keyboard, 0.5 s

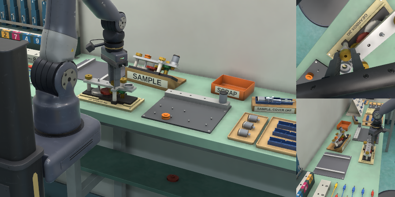R -110 691 1622, 0 100 0, -55 0 84, 25. Base. Camera 782, 1 42 91, 100 -1 0

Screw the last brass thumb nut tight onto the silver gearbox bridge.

> f8 x25
